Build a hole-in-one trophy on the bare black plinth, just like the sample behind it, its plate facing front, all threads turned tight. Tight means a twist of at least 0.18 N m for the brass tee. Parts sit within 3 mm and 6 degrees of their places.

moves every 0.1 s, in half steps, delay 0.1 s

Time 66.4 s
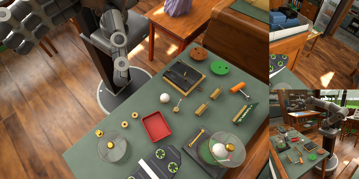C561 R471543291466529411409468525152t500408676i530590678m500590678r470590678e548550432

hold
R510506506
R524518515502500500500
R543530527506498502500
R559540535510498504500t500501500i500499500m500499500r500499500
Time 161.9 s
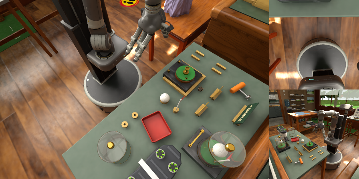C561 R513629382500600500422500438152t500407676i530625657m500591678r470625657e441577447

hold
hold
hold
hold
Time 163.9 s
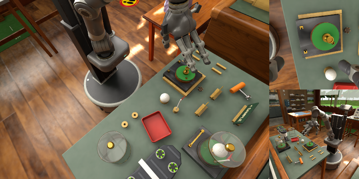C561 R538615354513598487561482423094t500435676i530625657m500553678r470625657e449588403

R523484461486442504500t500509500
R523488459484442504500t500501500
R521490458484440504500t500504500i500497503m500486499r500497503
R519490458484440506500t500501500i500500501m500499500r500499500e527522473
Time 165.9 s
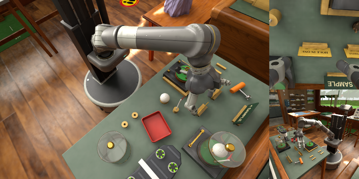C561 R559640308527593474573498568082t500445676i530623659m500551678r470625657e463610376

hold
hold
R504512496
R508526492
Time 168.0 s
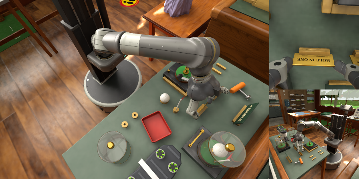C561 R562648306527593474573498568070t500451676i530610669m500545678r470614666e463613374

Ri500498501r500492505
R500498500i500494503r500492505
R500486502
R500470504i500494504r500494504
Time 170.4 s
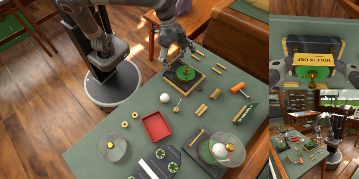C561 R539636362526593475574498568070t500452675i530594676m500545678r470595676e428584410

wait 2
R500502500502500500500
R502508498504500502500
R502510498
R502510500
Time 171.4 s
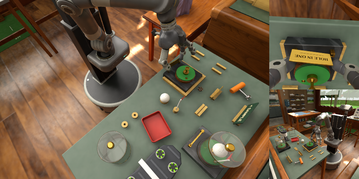C561 R539639361525594477574497568053t500458675i530594676m500534676r470595676e429585409

R500512500t500502500m500498500
R500508500t500480502i500531481m500514503r500530480
Rt500488502
R500500498t500495501i500525483m500511502r500525483
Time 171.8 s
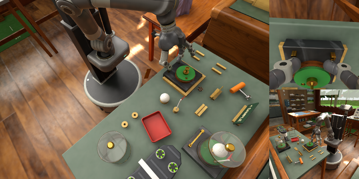C561 R540641362525594476573498568047t500462674i530609669m500532677r470608669e429585409

Rt500502501i500505496m500496500r500506495
Rt500506499i500496503m500486497r500493506
Rt500508499i500493506m500483496r500493506
Rt500506499i500491507m500488497r500492506
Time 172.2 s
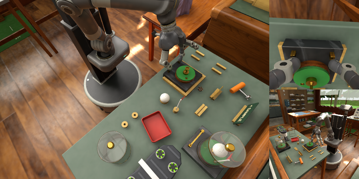C561 R539641361525594477574498568043t500465674i530620661m500530676r470620661e429585408

Rt500495502i500506495m500509503r500506494
Rt500488502i500507493m500517503r500508493
Rt500485502i500508493m500516503
R500502500t500486502i500504496
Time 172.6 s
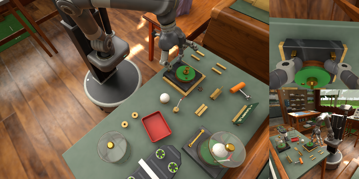C561 R539641361525594477574497568048t500464675i530621660m500535678r470622659e429585408

Rt500487502
Rt500487501
R496488496t500487501
R494468494t500485501m500502500
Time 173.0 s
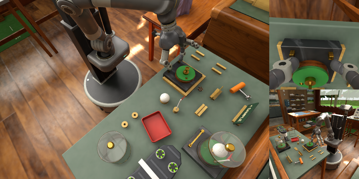C561 R540641362525594477573497568057t500459675i530624657m500540678r470624657e429585409

R492456498t500492500m500506500
R490456500502500502500t500500499m500505500
R472462497504500506500t500503500m500504500
R452468497508500508500t500504500
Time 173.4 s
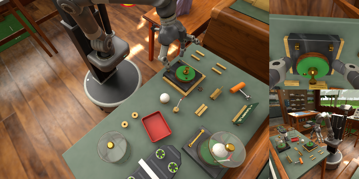C561 R537631361524594478573498568072t500449676i530624657m500544678r470624657e429584411

R428478496512502512500
R414490494516502516500
R406498494518500518500
R402504494518500518500
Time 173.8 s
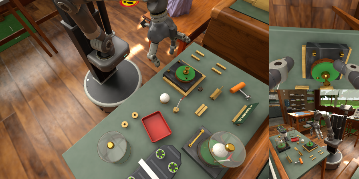C561 R521627360515598486574498567070t500452676i530624657m500545678r470624657e423584412

R402506494518502518500
R404506494518502518500
R412504496516500516500
R424502496514500516500
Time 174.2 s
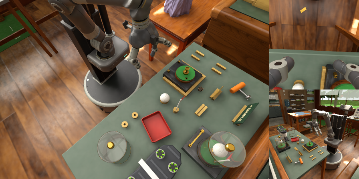C561 R499628359504600498574498567070t500452676i530624657m500545678r470624657e417584413

R440500497
R458500497504502506500
R474500499
R492500500502500504500
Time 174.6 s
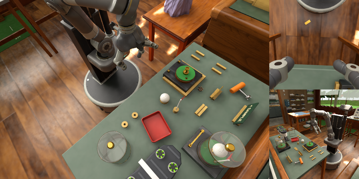C561 R488628358498600503574499567070t500452676i530624657m500545678r470624657e414585414

hold
hold
hold
B494500500
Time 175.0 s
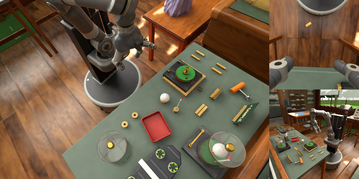C561 R487628358497600504574500567070t500452676i530624657m500545678r470624657e414584414

B482500500
B468500500
B457500500
B448500500
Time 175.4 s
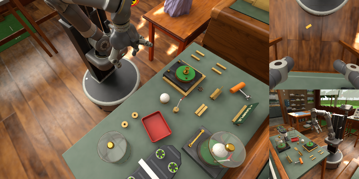C561 R479628365496600504574500567070t500452676i530624657m500545678r470624657e405584423

R500500500 B443500500
B442500500
B446500500
B453500501
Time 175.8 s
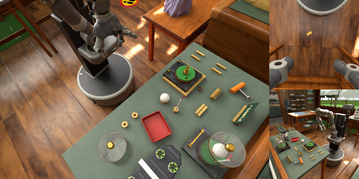C561 R463628380496600504574500567070t500452676i530624657m500545678r470624657e391584436

B464500501
B476500500
hold
hold
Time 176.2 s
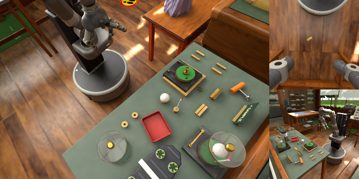C561 R451628391497600504574500567070t500452676i530624657m500545678r470624657e378584447

hold
hold
hold
hold
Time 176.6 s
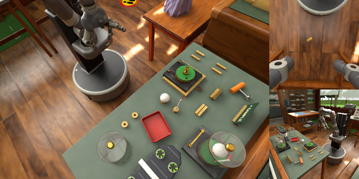C561 R451628391497600504574500567070t500452676i530624657m500545678r470624657e378584447

R500502500
R500506500e500506500
R500514500e500516500
R500522500e500524500
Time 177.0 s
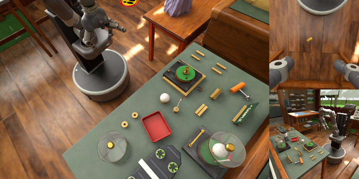C561 R451629391496600504574500567070t500452676i530624657m500545678r470624657e378585447

R500528500e500530500
R500534500e500536500
R500542500e500540500
R500548500e496542500
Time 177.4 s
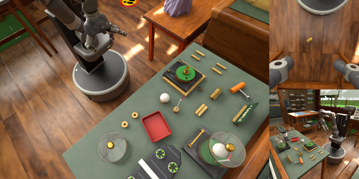C561 R451638391496600504574500567070t500452676i530624657m500545678r470624657e378594447

R500550500e494542498
R500544500e496540498
R500538500e500538500
R500538500e500538500
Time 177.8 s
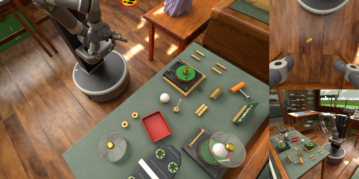C561 R451647391496600504574500567070t500452676i530624657m500545678r470624657e377601447

R500536500e500538502
R500538500e500538500
R500538500e500538500
R500536500e500538500
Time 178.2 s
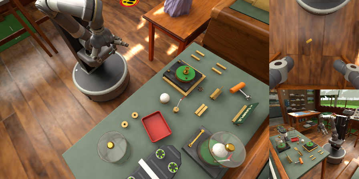C561 R451656391496600504574500567070t500452676i530624657m500545678r470624657e378609447

R500538502e500538500
R500540500e500540500
R500538500e500540500
R500536500e500540500
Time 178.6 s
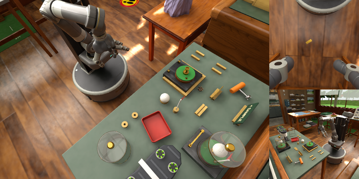C561 R451664391496600504574500567070t500452676i530624657m500545678r470624657e377618447

R500540500e500540500
R500540500e500540500
R500538500e500540502
R500540500e500540500
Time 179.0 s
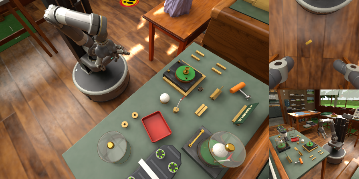C561 R451673391497600504574500567070t500452676i530624657m500545678r470624657e377627447

R500540500e500540500
R500540500e500540500
R500538500e500540502
R500540500e500540500
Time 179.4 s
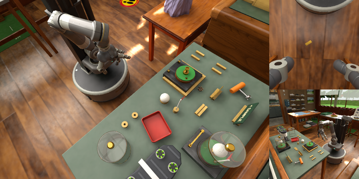C561 R451683391497600504574500567070t500452676i530624657m500545678r470624657e378638447

R500540500e500540500
R500540500e500540500
R500538500e500540500
R500540500e500540500
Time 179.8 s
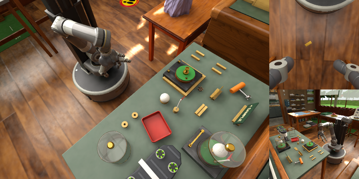C561 R451692391496600504574500567070t500452676i530624657m500545678r470624657e378647447

R500540500e500540500
R500538500e500540500
R500538500e500540500
R500542500e498540500
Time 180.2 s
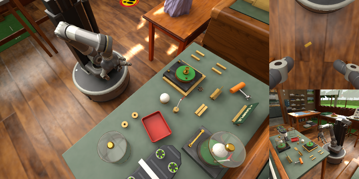C561 R451700391497600504574500567070t500452676i530624657m500545678r470624657e378654447

R500540500e500540500
R500534500e502538502
R500528500e506536504
R500520500e504528504
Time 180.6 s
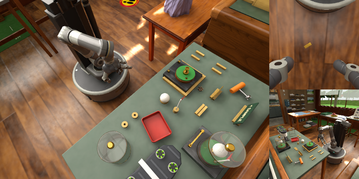C561 R451708391497600504574500567070t500452676i530624657m500545678r470624657e378663447

R500512500e502516502
hold
hold
hold
hold
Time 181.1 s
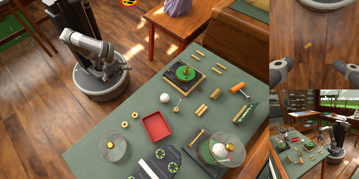C561 R451710391497600504574500567070t500452676i530624657m500545678r470624657e378667447

R502522496
R504546490500498500500
R506568482500496500500
R509584476500492498500m500499500
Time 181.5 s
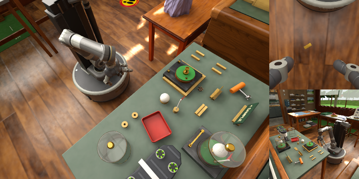C561 R452720389496600504573500568070t500452676i530624657m500545678r470624657e377668444

R511596474500490498500t500504499i500499501m500494499r500499501
R511602472498488498500t500502500i500501500m500498500r500501500
R513604472498484496500t500505499i500499502m500494499r500498502
R511602472498484496500t500501500i500501500m500502500r500500499
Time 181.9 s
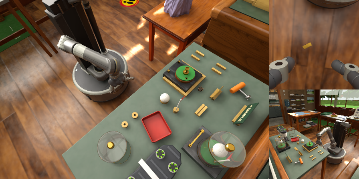C561 R454742383496600504566499575064t500454676i530625657m500542678r470625657e374673434

R511602472498486496500
R513602470498486496500m500503501r500504496
R511602470498484498500r500505496e495540440
R511602470498484498500e495544438
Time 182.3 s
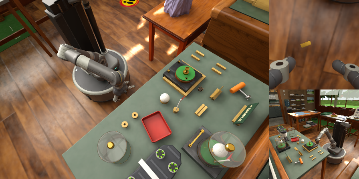C561 R457762377497600503559499581065t500455676i530625657m500544678r470621661e373678425

R511604470498486496500e499544442
R513604472498486496500r500501499e503544444
R511602472498484498500e505548444
R511602472496484498500e507552446
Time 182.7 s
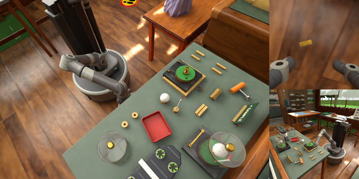C561 R459785371498600503549498587066t500455676i530625657m500544678r470625657e374688411

R511604472496486498500
R511604472498486498500
R511602472498484498500
R511602472498484496500e511562454
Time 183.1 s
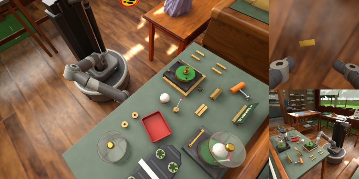C561 R462811364498600502537499593066t500455676i530625657m500544678r470625657e379703396

R511604472496486496500e511568454
R509606474496486498500e515566458
R509604476498486498500e521566462
R507602476498486498500e521566466
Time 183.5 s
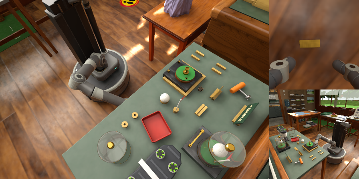C561 R465835359499600501527499596066t500455676i530625657m500544678r470625657e383718387

R504596482498490498500e519562472
R504586486498494500500e516554478
R502566490e512544484
R500544496
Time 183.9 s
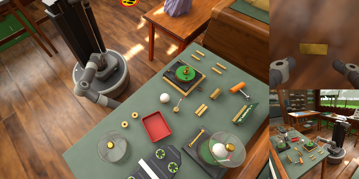C561 R466853356499600501522499598066t500455676i530625657m500544678r470625657e388730382

R500522498
R500504500498500498500
hold
R500500500
